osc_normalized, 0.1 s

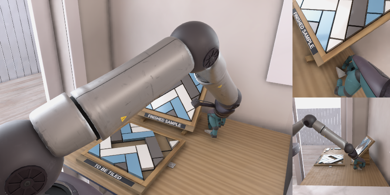R 717 -189 6, 0 0 -100, 94 33 0, 21, tips 16 22 106, 17 72 107, 6 44 74, -10 40 66, -21 39 59. Base. Camera -101 -276 501, 83 38 -40, 42 -91 0

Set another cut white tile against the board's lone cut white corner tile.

[0.000, 0.000, 0.000, 0.000, 0.000, 0.000, 0.70, 0.004, 0.016, 0.000, 0.003, -0.016, 0.000, 0.000, 0.000, 0.000, 0.000, 0.000, 0.000, 0.000, 0.000, 0.000, 0.000, 0.000, 0.000]
